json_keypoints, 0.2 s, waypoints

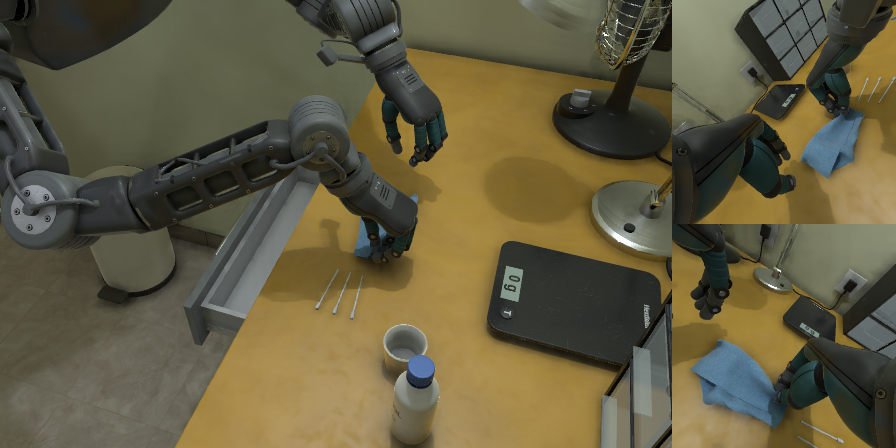R 641 -127 928, -13 7 -99, 97 21 -11, 0, tips 15 39 125, 21 52 126, 4 52 126, -12 47 122. L 610 24 977, 4 2 -100, -96 29 -3, 22, tips 15 -28 124, 21 -66 126, 4 -65 125, -12 -66 122. Base. Camera 865 -679 1561, -34 62 -71, 88 48 0
{"right": {"points": [656.7, -136.1, 1046.3, 631.5, -129.6, 928.8, 650.9, -125.4, 926.5], "thumb": [14.6, 38.7, 125.3], "index": [21.5, 51.8, 125.9], "middle": [3.8, 51.5, 126.3], "ring": [-12.4, 47.2, 121.9]}, "left": {"points": [605.8, 22.3, 1096.5, 589.9, 30.2, 975.9, 630.4, 18.0, 977.2], "thumb": [14.7, -28.2, 124.0], "index": [20.9, -65.5, 125.7], "middle": [3.9, -65.4, 125.2], "ring": [-12.3, -65.7, 121.7]}, "base": [0.0, 0.0, 0.000]}

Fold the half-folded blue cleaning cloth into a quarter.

{"right": {"points": [657.3, -136.8, 1045.3, 632.2, -130.4, 927.7, 651.6, -126.1, 925.5], "thumb": [16.0, 53.7, 120.0], "index": [20.3, 42.7, 122.4], "middle": [4.6, 47.0, 124.0], "ring": [-12.4, 47.5, 121.5]}, "left": {"points": [598.8, -6.1, 1082.5, 581.1, 2.9, 962.3, 619.3, -15.0, 962.8], "thumb": [14.8, -27.9, 124.0], "middle": [3.9, -65.3, 125.3], "ring": [-12.3, -65.6, 121.7]}}
